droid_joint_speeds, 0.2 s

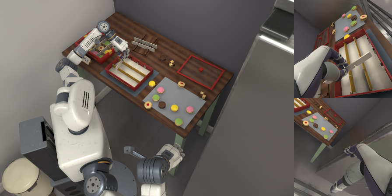R joints 113 75 -56 132 -64 93 -148, 320 -230 336, 0 0 -100, 82 57 0, 96, tips 15 -12 123, 21 106 124, 4 106 125, -13 107 122, -28 104 102. L joints -23 61 53 96 101 -96 -55, 357 546 96, 4 -6 -100, -68 73 -7, 0, tips 15 -40 124, 24 -53 125, 6 -53 125, -10 -43 56, -22 -42 51. Torso joints 642. Base. Camera 166 -507 1238, 17 52 -83, 94 -33 -1

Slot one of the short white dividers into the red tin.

[0.01, 0.00, 0.01, 0.01, 0.01, 0.00, 0.01, 0.00, 0.000, 0.000, 0.000, 0.000, 0.000, 0.000, 0.000, 0.000, 0.000, 0.000, 0.000, 0.000, 0.000, 0.000, 0.000, 0.09, 0.11, -0.20, -0.21, 0.33, -0.38, -0.76, 1.00, 0.000, 0.000, 0.000, 0.000, 0.000, 0.000, 0.000, 0.000, 0.000, 0.000, 0.000, 0.000, 0.000, 0.000, 0.000, 0.000, 0.000, 0.000, 0.00]
